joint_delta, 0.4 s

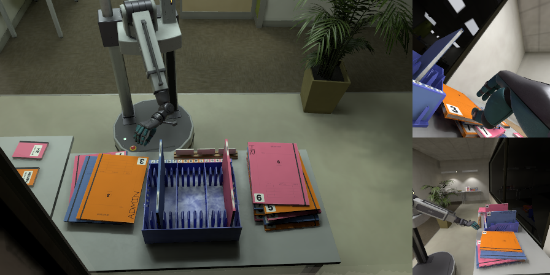R joints -8 53 74 64 61 -40, 667 -77 108, 64 -51 -58, 37 -46 81, 26, tips 15 27 122, 21 68 123, 4 68 123, -13 69 119, -28 72 108. Torso joints 713. Base. Camera 1728 -41 1359, -63 17 -76, 22 97 3

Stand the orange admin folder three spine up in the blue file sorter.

R482490497459499465499t500500500r500500500l500500500 B500500500
